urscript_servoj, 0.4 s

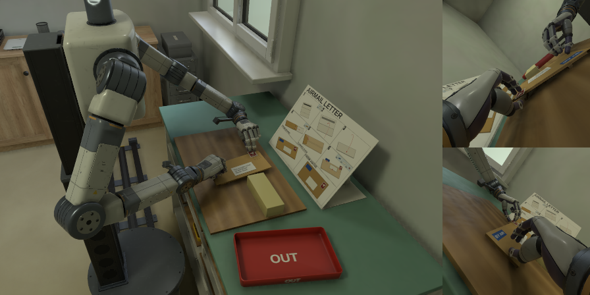R joints -34 26 -17 120 25 -8 -14, 359 -121 47, 50 28 -82, 72 40 57, 19, tips 15 30 124, 24 64 125, 7 64 126, -10 40 66, -21 39 60. L joints 45 20 -76 50 -21 58 55, 533 -23 45, 6 -73 -68, 7 68 -73, 19, tips 15 -30 124, 23 -64 125, 6 -64 125, -10 -40 66, -21 -39 60. Torso joints 792. Base. Camera 58 -1005 854, 27 76 -60, 95 -32 2
servoj([-0.5878, 0.4484, -0.2984, 2.0884, 0.4294, -0.1374, -0.2507]) # right
rq_move(205) # right
set_thumb([0.015, 0.030, 0.124]) # right
set_index([0.024, 0.064, 0.125]) # right
set_middle([0.007, 0.064, 0.126]) # right
set_ring([-0.010, 0.040, 0.066]) # right
set_little([-0.021, 0.039, 0.060]) # right
servoj([0.7816, 0.3562, -1.3194, 0.8775, -0.3744, 1.0194, 0.9608]) # left
rq_move(205) # left
set_thumb([0.015, -0.030, 0.124]) # left
set_index([0.023, -0.064, 0.125]) # left
set_middle([0.006, -0.064, 0.125]) # left
set_ring([-0.010, -0.040, 0.066]) # left
set_little([-0.021, -0.039, 0.060]) # left
set_torso([0.792])
set_base([0.000, 0.000, 0.0000])

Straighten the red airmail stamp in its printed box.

rq_move(203) # right
servoj([0.7868, 0.3384, -1.3280, 0.8773, -0.3830, 0.9945, 0.9698]) # left
rq_move(204) # left
set_index([0.024, -0.064, 0.126]) # left
set_middle([0.006, -0.064, 0.126]) # left
set_little([-0.021, -0.039, 0.059]) # left
set_base([0.000, 0.000, 0.0003])
